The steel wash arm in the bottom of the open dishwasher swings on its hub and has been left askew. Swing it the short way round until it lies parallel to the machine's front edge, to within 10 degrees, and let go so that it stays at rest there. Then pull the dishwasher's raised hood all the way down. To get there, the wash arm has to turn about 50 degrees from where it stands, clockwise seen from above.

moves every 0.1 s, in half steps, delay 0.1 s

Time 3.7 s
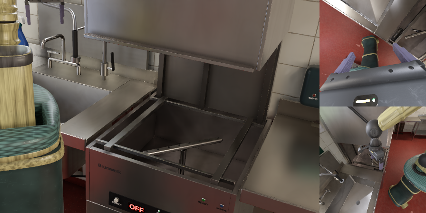C525 R396603639500600501594500535110e386513567

hold
R500502500
R500506500e500506500
R500514500e500514500
R500520500e500522498
R500526500e500528498
R502532498e500534498
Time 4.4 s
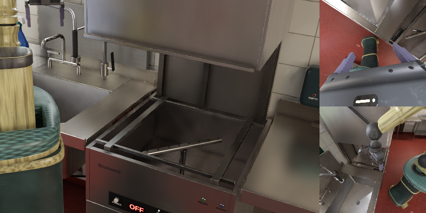C525 R396607639500600501594500535110e386518568

R502540498e500540500
R500544500e500542502
R498550500e500542504
R500548500e500540504
R500542500e500540502
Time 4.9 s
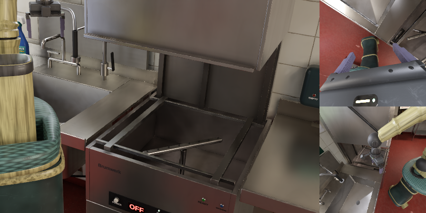C525 R396619639500600500594500535110e386529568

R500536500e500540498
R500536500e500540498
R500540500e500540500
R500542500e500540500
R500540500e500540500
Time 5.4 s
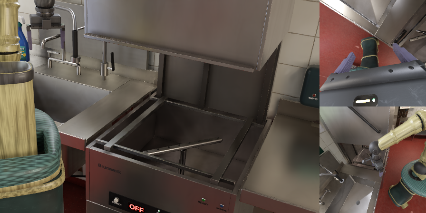C525 R396630639500600501594500535110e386540568

R500536500e500540498
R500538500e500540500
R500540500e500540500
R500540500e500540500
R502538500e500540498
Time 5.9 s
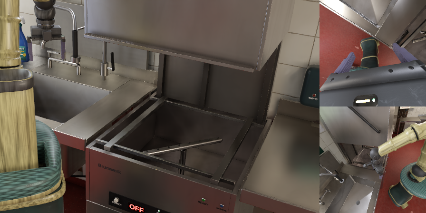C525 R396641639500600501594500535110e386551568

R502540498e500540500
R500540498e500540500
R500540500e500540500
R500540500e500542500
R500538500e500542500
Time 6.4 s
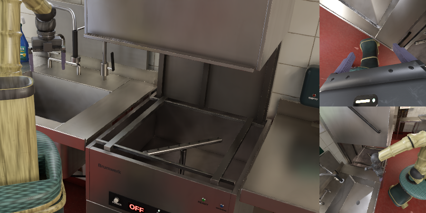C525 R396652639500600501594500535110e386562568

R500538500e500542498
R500540500e500542500
R500542500e500542500
R500542500e500540500
R500540500e500540500
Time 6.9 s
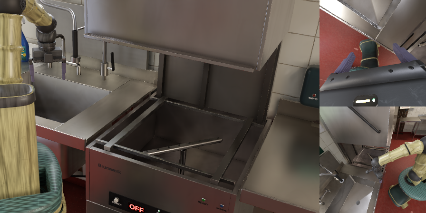C525 R396663639500600501594500535110e386573568

R500540500e500540500
R500538500e500540498
R500538500e500540498
R500540500e500540500
R500540498e500540500
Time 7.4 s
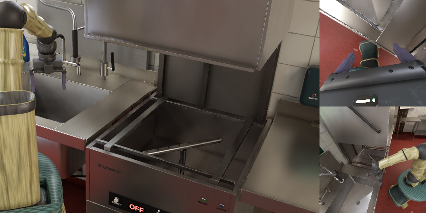C525 R396674639500600501594500535110e386584568

R500540498e500540500
R500540500e500540500
R500540500e500540500
R500540500e500542500
R500538500e500542500
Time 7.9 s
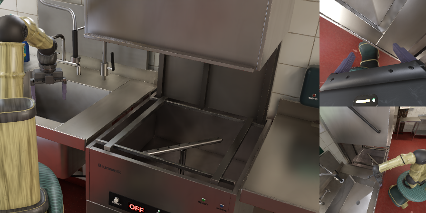C525 R396685639500600501594500535110e386595568

R500538500e500542500
R500538500e500542498
R500532500e500542496
R500524500e500534496
R500518500e500520498
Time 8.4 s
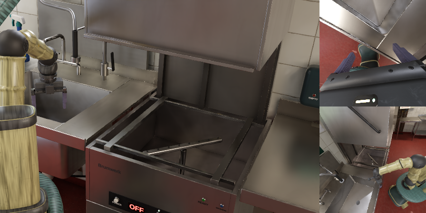C525 R396695639500600501594500535110e386606567

R500512500e500510500
hold
hold
R504500498500500500480
R524500498500504500500
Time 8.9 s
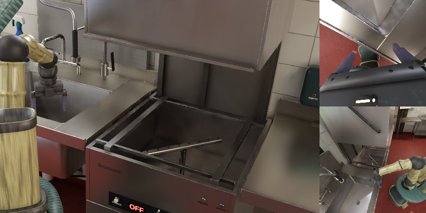C525 R396697639500600501594500535110e386607567

R550500496500510502500
R577500494502518504500
R595502493504526506500
R603504492504530506500
R605506492502532506500
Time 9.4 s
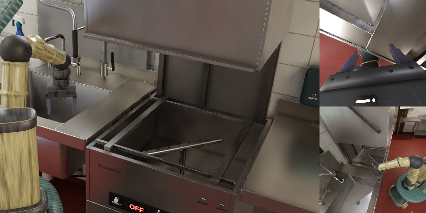C525 R414697638497600502598503520090e390608569

R601506494502534506500
R595506495502536506500
R591508495504536506500
R589508495504536506500
R587508495504536506500
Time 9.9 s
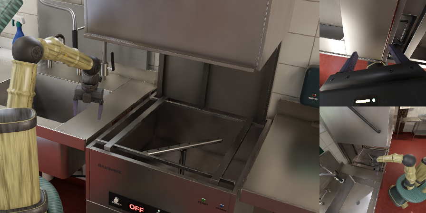C525 R441699635492599507599509488090e399611578

R583510496502536506500
R583512496502534506500
R582512498504534506500
R585512497504536506500
R585514497504536506500
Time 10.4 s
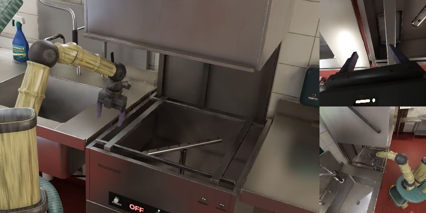C525 R463702634488599512588516456090e410617587

R586516499504536506500
R588516499502536506500
R590520499502536506500
R592524499504536506500
R596528500504534506500
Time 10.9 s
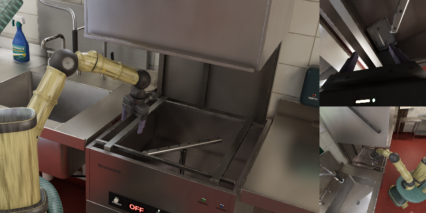C525 R488706633487597518567522430090e427628594

R598534500504532506500
R598544504504530504500
R590552505502526504500
R569566511502518502500
R547580516502512500500
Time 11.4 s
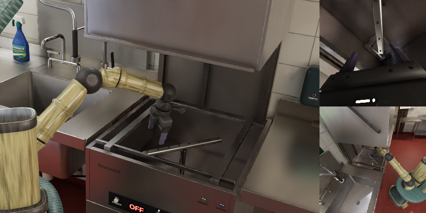C525 R513718633488596524545527415090e448647597

R523580518e524552522
R503568518
R493550515
R493534508
R498518504
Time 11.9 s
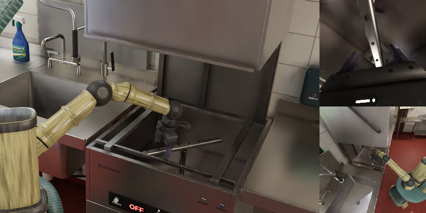C525 R516736638489596525541528413090e451656602

hold
hold
hold
hold
R501500490500498500460
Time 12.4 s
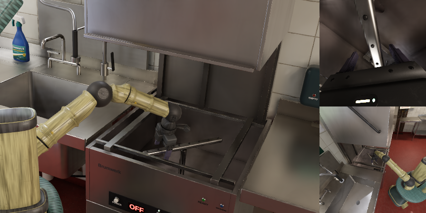C525 R516737638489596525542528413090e451656602

R503500482500498500460
R503500486500498500460
R500500496500500500468
R497500508500508502500
R495500516500518502500
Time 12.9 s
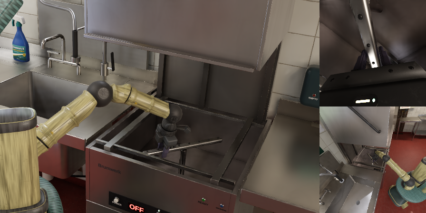C525 R517738636489596525542527413034e451656601

R490500525500528500500
R490500531500534500500
R491500535500536502500
R493500536500536502500
R497500536500538502500
